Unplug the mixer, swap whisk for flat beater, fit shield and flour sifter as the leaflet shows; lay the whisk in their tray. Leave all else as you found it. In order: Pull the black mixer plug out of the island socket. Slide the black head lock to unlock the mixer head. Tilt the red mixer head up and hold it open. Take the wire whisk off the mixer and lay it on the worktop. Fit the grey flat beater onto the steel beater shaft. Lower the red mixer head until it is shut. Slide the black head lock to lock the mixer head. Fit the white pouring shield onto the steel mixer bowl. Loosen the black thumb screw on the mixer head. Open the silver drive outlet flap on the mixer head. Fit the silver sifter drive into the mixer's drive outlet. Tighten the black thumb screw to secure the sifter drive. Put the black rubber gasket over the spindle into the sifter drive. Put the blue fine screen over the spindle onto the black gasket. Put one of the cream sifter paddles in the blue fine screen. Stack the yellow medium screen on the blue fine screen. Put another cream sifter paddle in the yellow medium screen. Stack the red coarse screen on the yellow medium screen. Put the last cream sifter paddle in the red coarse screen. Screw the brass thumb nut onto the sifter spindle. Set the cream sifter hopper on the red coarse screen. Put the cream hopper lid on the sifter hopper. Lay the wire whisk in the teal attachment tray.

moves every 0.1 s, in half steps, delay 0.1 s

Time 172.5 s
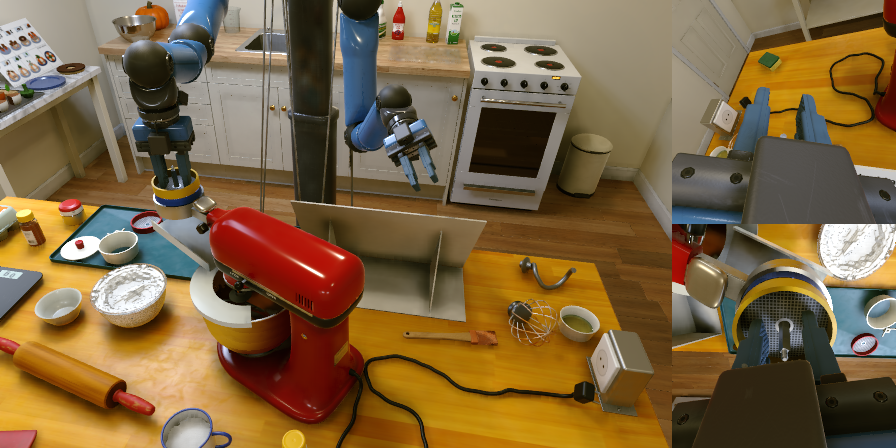C537 R422623443500600500400500493031e417579521 L544622444521534408416554500028e518652559

R501494502
R500478500
R500458500
R498438501
R489432500497500499500
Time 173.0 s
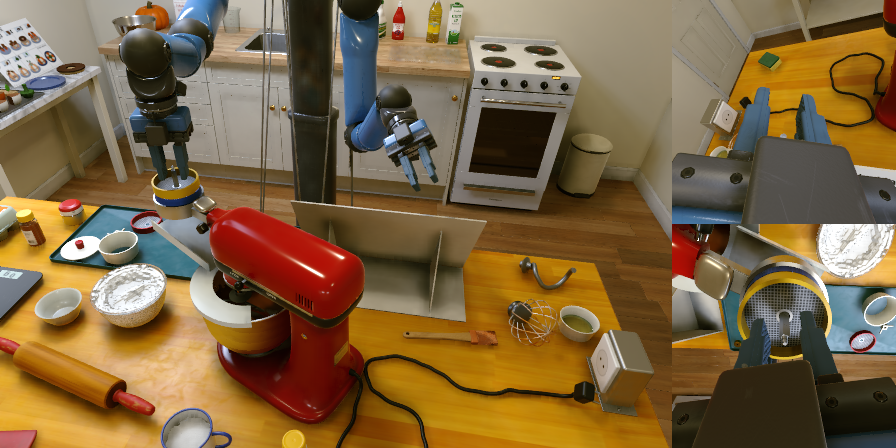C537 R422615443500600500400500493031e417575521 L544622444521534408416554500028e518652559

R447458495493502499500
R405498494490502498500
R389538501491504500500
R392566513492506501500
R402584526492506501500
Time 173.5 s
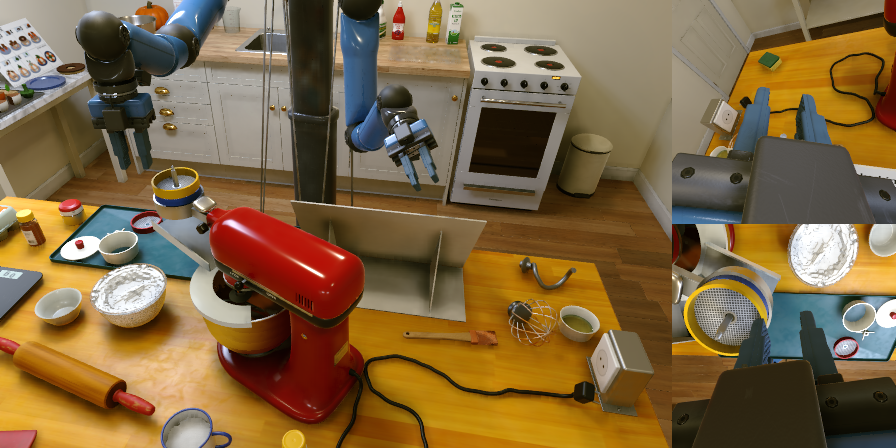C537 R400617443501600492400501496031e405585523 L544622444521534408416554501028e518652559

R414590538495506502500
R426590550496506502500
R433588560496506502500
R435588570
R437586574498504501500
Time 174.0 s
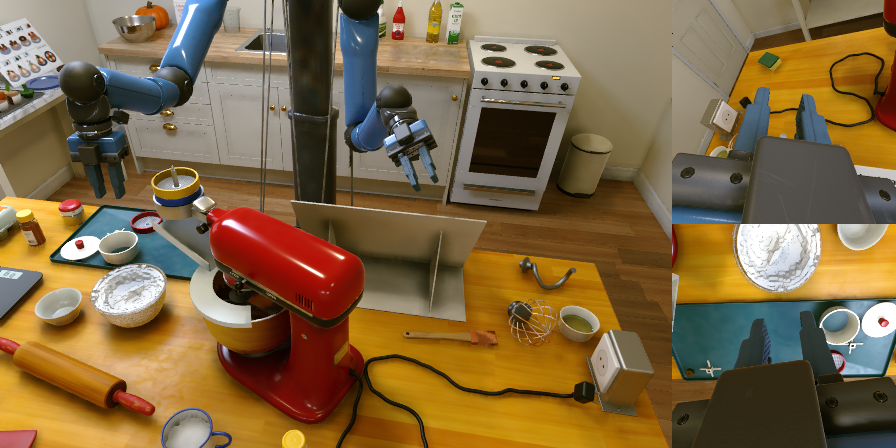C537 R379642457499599488400499501031e395613536 L544622444521534408416554501028e518652558

R438582578500506500500
R439578584503506501500
R440574588504504500500
R444574591505504498500
R445574592507506497500
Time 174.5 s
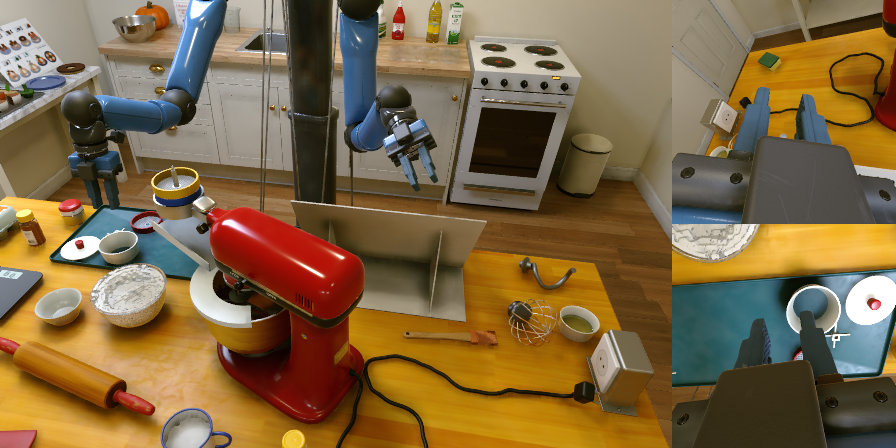C537 R363662477499599489400500505031e391629552 L544622444521534408416554501028e518652558

R445572592508508499500
R447574592508508499500
R448580591510508498500
R455588586509506500500
R465592575507506501500
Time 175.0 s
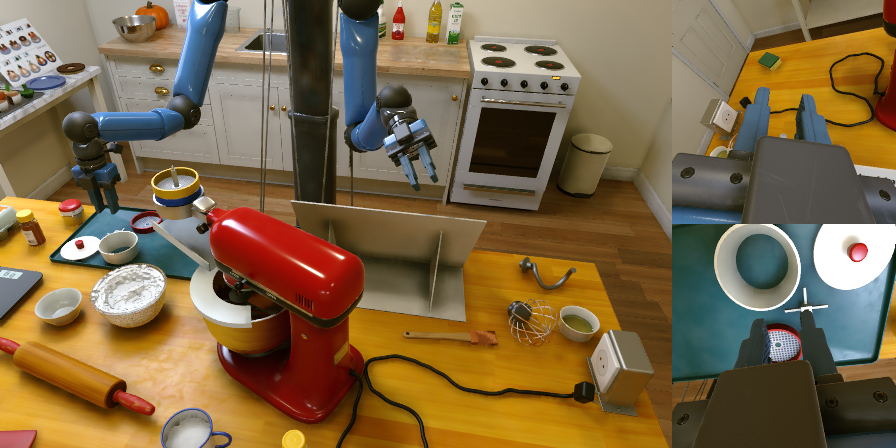C537 R348683502501600497401501512031e388641569 L544622444521534408416554501028e518652559

R478576549
R489554525503502501500
R496528511
hold
hold
